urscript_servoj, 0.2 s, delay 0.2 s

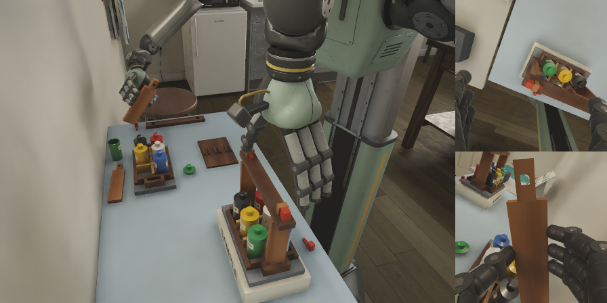R joints 44 79 -83 80 -3 70 104, 482 -377 221, 26 94 -20, 81 -10 57, 34, tips 0 -27 144, 23 26 146, 0 25 146, -23 25 146. L joints 138 46 -131 121 -71 25 -107, 455 263 365, 0 0 -100, 9 -100 0, 126, tips 0 76 145, 23 -74 147, 0 -74 147, -23 -74 147. Torso joints 836. Base. Camera 717 552 657, -42 -71 -57, -86 51 0
servoj([0.7753, 1.3826, -1.4410, 1.4019, -0.0559, 1.2146, 1.8124]) # right
rq_move(186) # right
set_thumb([0.000, -0.027, 0.144]) # right
set_index([0.023, 0.026, 0.146]) # right
set_middle([0.000, 0.025, 0.146]) # right
set_ring([-0.023, 0.025, 0.146]) # right
servoj([2.4082, 0.8098, -2.2807, 2.1205, -1.2438, 0.4276, -1.8740]) # left
rq_move(0) # left
set_thumb([0.000, 0.076, 0.145]) # left
set_index([0.023, -0.074, 0.147]) # left
set_middle([0.000, -0.074, 0.147]) # left
set_ring([-0.023, -0.074, 0.147]) # left
set_torso([0.836])
set_base([0.000, 0.000, 0.0000])

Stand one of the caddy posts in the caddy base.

servoj([0.4659, 1.1626, -1.1489, 1.0784, -0.0354, 1.4656, 2.2810]) # right
rq_move(215) # right
set_thumb([0.000, -0.005, 0.136]) # right
set_index([0.023, 0.013, 0.143]) # right
set_middle([0.000, 0.013, 0.143]) # right
set_ring([-0.023, 0.012, 0.143]) # right
set_base([0.000, 0.000, -0.0002])
